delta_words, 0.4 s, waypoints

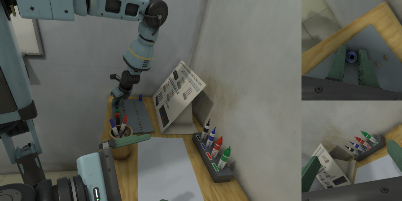R 29 259 196, 85 10 52, 34 65 -68, 110. L -151 474 797, -40 87 29, 60 1 80, 20. Base. Camera 503, 5 49 87, 99 -11 0

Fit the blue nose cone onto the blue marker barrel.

R left 1 L right 13 up 65 near 8 tipright 1 close 20 B500500500
